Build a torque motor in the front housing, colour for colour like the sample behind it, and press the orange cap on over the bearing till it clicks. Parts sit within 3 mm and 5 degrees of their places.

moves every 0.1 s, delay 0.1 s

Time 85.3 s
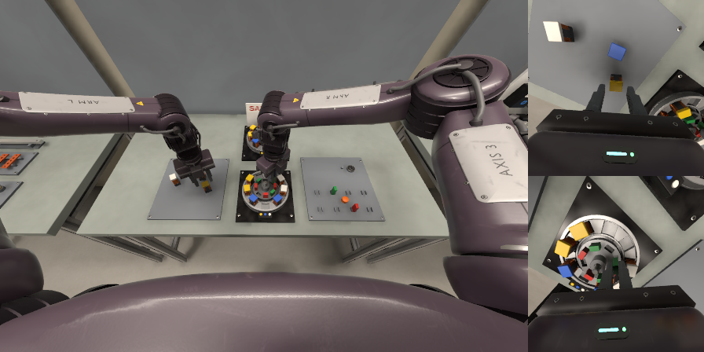C556 R504638340500600500570500571009e565538308 L443638336500600500590500543040e395533291 E500555

R500504499 L500510499
R501506499 L500512499e501512504
R502507499 L500512499e499515503
R501508499 L501510499e500513503
R501507499 L501506499e502507503
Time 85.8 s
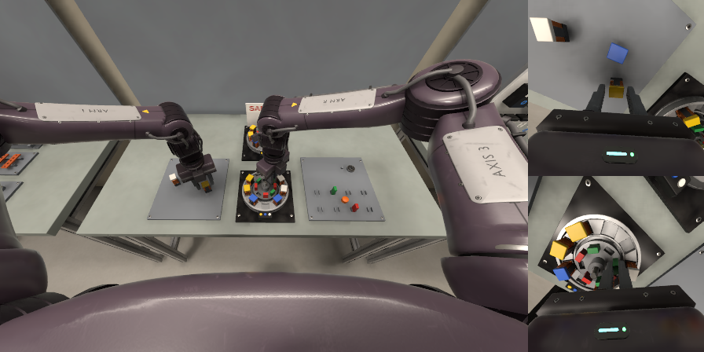C556 R504642340500600500569500572009e564540308 L443644336500600500590500543040e395538292 E500555

R501506498 L501503499
L501501499
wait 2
R501501498500500500510 L501499499500500500461
R501501498500500500506 L501499499
hold
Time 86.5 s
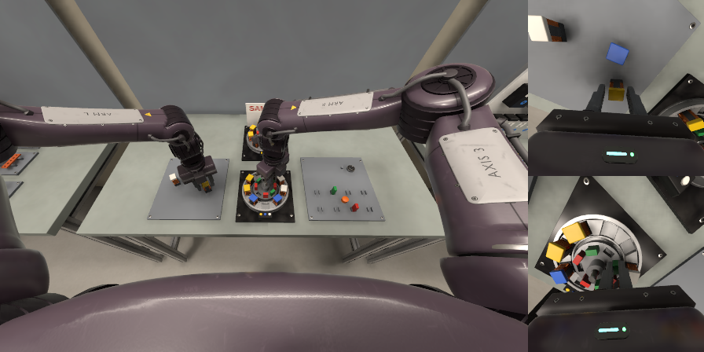C556 R504643340500600500569500572009e564541309 L443645336500600500590500543040e395539292 E500555

hold
hold
hold
R501497499 L501497499
R501491499 L501491500
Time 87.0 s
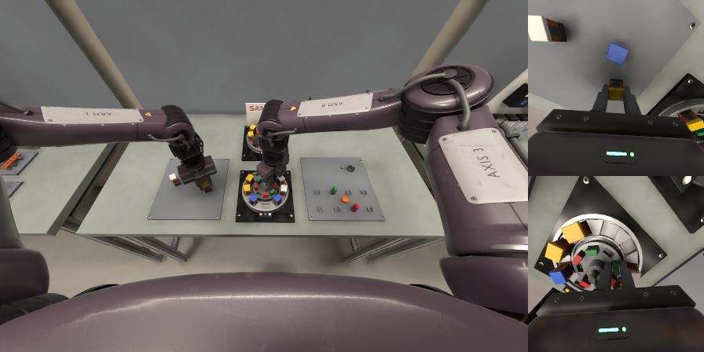C556 R504643340500600500569500572015e564541308 L443645336500600500590500543026e395539292 E500555

R501483499 L503483500
R503475498500501500500 L507474500500501500500
R511474497500503500508 L513468501
R526482496500510500500 L524465504500502500500
R539491495500516500500 L535468507500502500500
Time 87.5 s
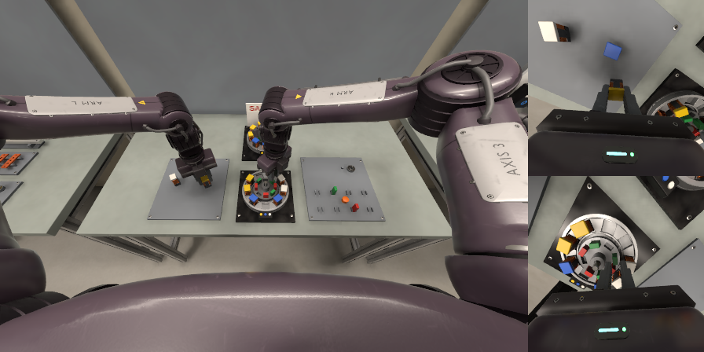C556 R507633339500600500572500569015e571536306 L447633337500600500591499542026e397533292 E500555

R544497495500518500500e534498489 L544477511500503501500e535488520
R544499494500518500500 L548486512500503501500e542492522
R542499494500518500500 L549493512500503500500e544498521
R541498494500518500500 L549498511
R541499494500518500500 L549501511501502499500
